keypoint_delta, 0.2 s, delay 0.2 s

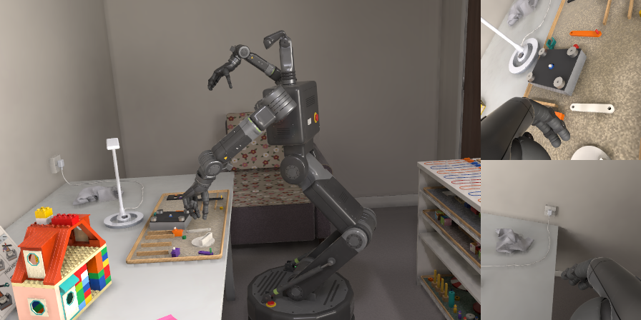R -121 217 2476, -12 91 -40, -96 0 29, 96, tips 15 -12 123, 21 106 124, 4 106 125, -13 107 122, -28 104 102. L -186 597 1596, 4 99 -14, 72 -12 -69, 27, tips 15 -26 124, 23 -68 125, 6 -68 125, -10 -40 66, -21 -39 60. Base. Camera 696, -2 24 97, 100 7 0

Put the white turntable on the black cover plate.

R500500500 L516521455506506535483497520t500501500i500500500m500500500l500500500 B500500500
